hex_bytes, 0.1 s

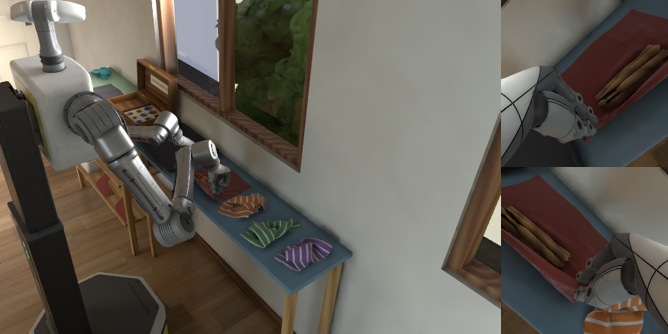R -109 1082 1436, -12 98 -13, 66 18 73, 0, tips 17 44 135, 26 54 136, 7 52 136, -11 47 60. L -246 1082 1607, -15 98 -9, -83 -18 -52, 0, tips 17 -41 136, 26 -52 135, 6 -51 136, -12 -47 60. Base. Camera 1137, 1 56 83, 100 -3 0

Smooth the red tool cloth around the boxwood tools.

7FD82E80184A7FE81DFFF8008008008008008008008008008008008007FB7D48017AE7FE800FFF800800800800800800800800800800800800800800800
